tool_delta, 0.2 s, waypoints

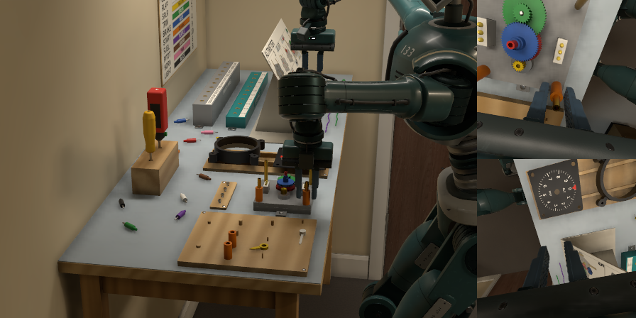R 190 594 2005, 1 100 1, -99 1 17, 24. L 153 771 1661, 0 100 0, 99 0 -16, 24. Base. Camera 809, 0 38 92, 100 1 0

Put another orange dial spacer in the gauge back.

R500500500500500499500 L489492460499499501505 B500500500
